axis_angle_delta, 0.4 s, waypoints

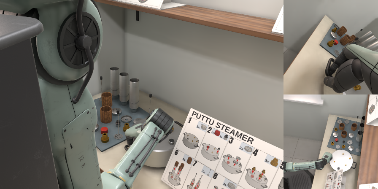R 514 -8 74, 9 -6 -99, 64 77 1, 0, tips 22 45 148, 24 65 149, 8 54 75, -14 51 68. Base. Camera -189 -201 752, 84 22 -49, 27 -96 3

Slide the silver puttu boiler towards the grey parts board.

position: -2.2 0.6 0.1; rotation: -0.24 0.46 0.86 1.3; thumb: 0.1 1.8 -0.7; index: 0.1 -1.7 -0.8; middle: 0.0 0.0 0.1; ring: 0.0 0.0 0.0
base: 0.0 0.0 0.0
